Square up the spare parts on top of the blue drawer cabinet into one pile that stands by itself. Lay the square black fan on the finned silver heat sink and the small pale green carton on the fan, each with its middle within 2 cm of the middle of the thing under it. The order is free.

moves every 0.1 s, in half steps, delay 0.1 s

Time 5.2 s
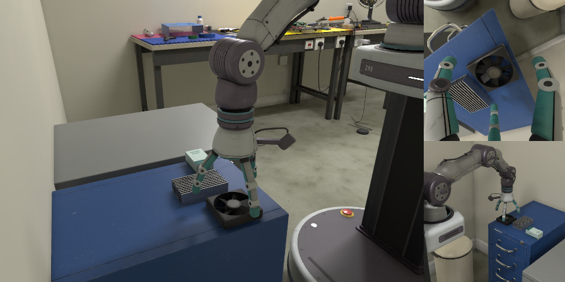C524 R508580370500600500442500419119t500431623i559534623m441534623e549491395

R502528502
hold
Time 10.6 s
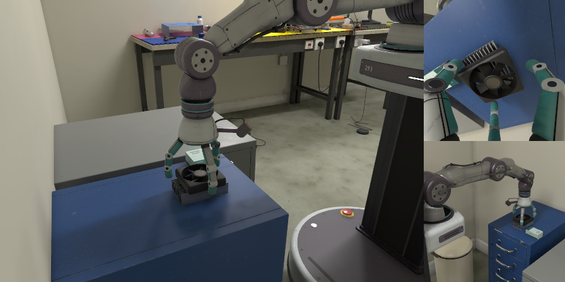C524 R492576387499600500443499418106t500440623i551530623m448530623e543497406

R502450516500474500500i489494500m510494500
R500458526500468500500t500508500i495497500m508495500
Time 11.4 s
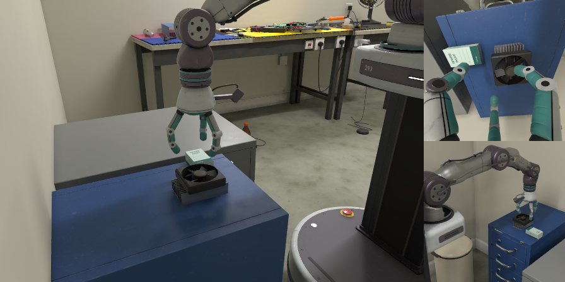C524 R491567399499600500484500401074t500453624i536521623m463521623e542485413

R497498538500464500500m497502500
R497498538500464500500
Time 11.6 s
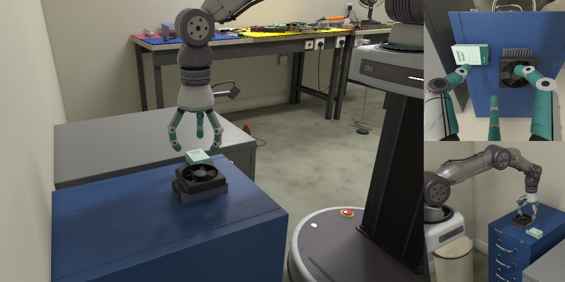C524 R491567403499600500496500400074t500455623i537521623m463521623e541484416

R499498540500466500500m498501500
R498502542500466498500
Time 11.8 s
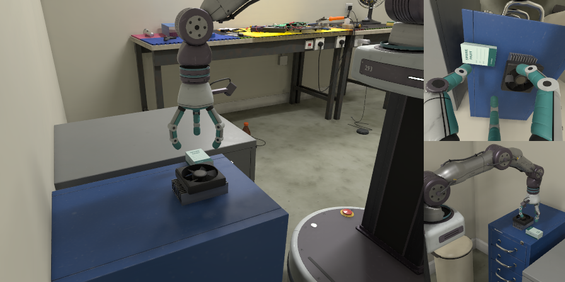C524 R490567408499600500513500401078t500454623i540523623m461523623e541483418

R496504544500466498500
R496514544500466500500
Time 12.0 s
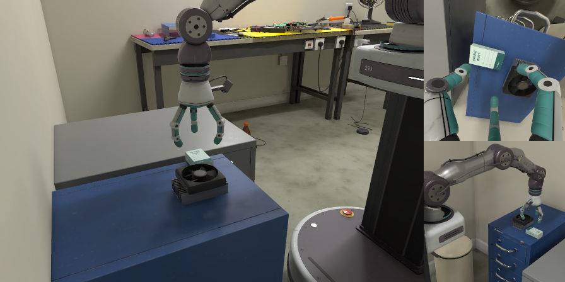C524 R490567411500600500522500402078t500454623i540523623m460523623e540483420

R499522540500468500500
R500524526500478500500
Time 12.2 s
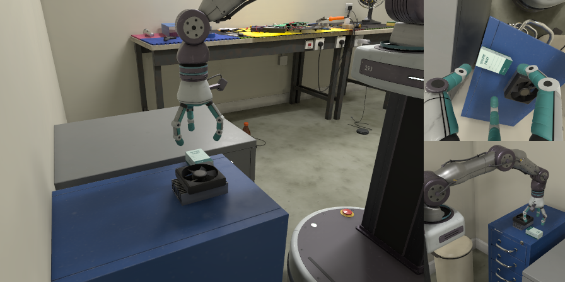C524 R490569415500600500534500406078t500454623i540523623m460523623e540484423

R500520514500490500500
R499512506500496500500
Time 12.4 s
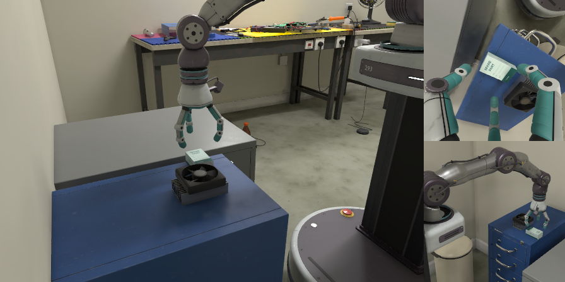C524 R490571418500600500540500408078t500454623i540523623m460523623e539486424

hold
hold
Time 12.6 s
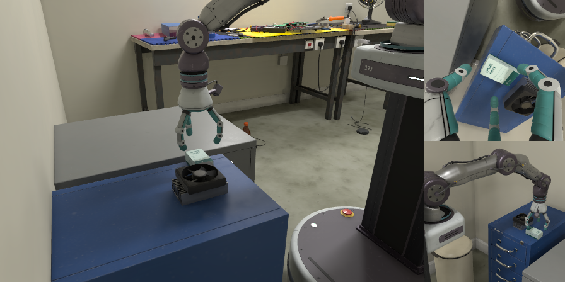C524 R489573418500600500541500409078t500454623i540523623m460523623e539487424

R502498500
R502500500
R498514500
